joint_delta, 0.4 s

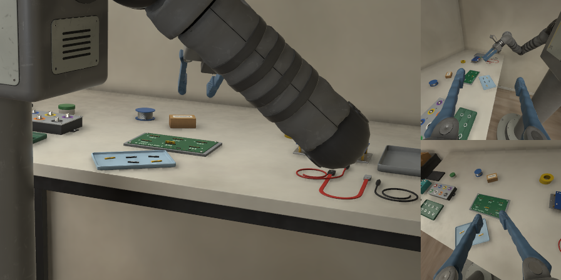R joints 30 41 -36 132 -165 90 2, 514 -104 161, 58 46 -67, 55 -83 -9, 42. L joints -9 34 44 125 -95 115 -90, 335 307 294, 30 -94 -18, -95 -28 -10, 124. Camera -758 -697 415, 89 39 -25, 41 -91 4

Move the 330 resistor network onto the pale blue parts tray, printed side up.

R805456154361496526759500 L499499501500500500500500
